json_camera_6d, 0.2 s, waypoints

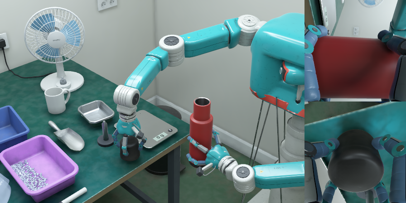R -82 163 1452, 2 84 54, -97 -13 23, 65, tips 0 -38 122, 39 0 123, 0 40 123, -40 0 123. L 160 141 1375, -57 -45 68, -63 -29 -72, 87, tips 0 49 124, 58 0 124, 0 -51 124, -60 0 124. Camera 1718, -2 -84 -54
{"right": {"position": [-0.082, 0.163, 1.452], "rotation": [-0.258, 0.528, -0.809, -0.966, -0.127, 0.226], "gripper": 0.065, "thumb": [0.000, -0.038, 0.122], "index": [0.039, 0.000, 0.123], "middle": [0.000, 0.040, 0.123], "ring": [-0.040, 0.000, 0.123]}, "left": {"position": [0.160, 0.141, 1.375], "rotation": [-0.526, 0.842, 0.118, -0.627, -0.290, -0.723], "gripper": 0.087, "thumb": [0.000, 0.049, 0.124], "index": [0.058, 0.000, 0.124], "middle": [0.000, -0.051, 0.124], "ring": [-0.060, 0.000, 0.124]}}

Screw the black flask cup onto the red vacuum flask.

{"right": {"position": [-0.079, 0.127, 1.428], "rotation": [-0.181, 0.535, -0.825, -0.983, -0.080, 0.163], "gripper": 0.051, "thumb": [0.000, -0.007, 0.109], "index": [-0.007, 0.001, 0.099], "middle": [0.000, -0.009, 0.095], "ring": [0.007, 0.002, 0.099]}, "left": {"position": [0.161, 0.140, 1.374], "rotation": [-0.526, 0.842, 0.117, -0.627, -0.291, -0.723], "gripper": 0.072, "thumb": [0.000, 0.018, 0.117], "index": [0.008, 0.010, 0.115], "middle": [0.000, -0.008, 0.113], "ring": [-0.012, 0.010, 0.117]}}
